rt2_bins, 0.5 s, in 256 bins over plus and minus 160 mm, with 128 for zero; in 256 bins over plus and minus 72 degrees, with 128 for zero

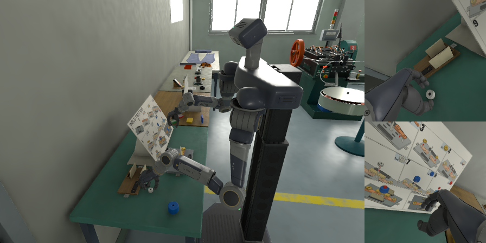R 420 -315 113, 0 0 -100, 87 -50 0, 31, tips 15 24 124, 23 70 126, 6 70 126, -10 40 66, -21 39 59. L 496 174 31, 0 0 -100, -100 9 0, 36, tips 15 -21 124, 24 -73 126, 7 -73 125, -10 -40 66, -21 -39 60. Base. Camera 279 915 805, 6 -88 -47, -100 -6 -2

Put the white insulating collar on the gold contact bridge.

0 128 128 128 128 128 128 171 128 128 128 128 128 128 128 128 128 128 128 128 128 128 128 128 128 118 128 128 128 208 128 121 128 128 137 128 128 136 128 128 128 128 128 128 128 128 128 128
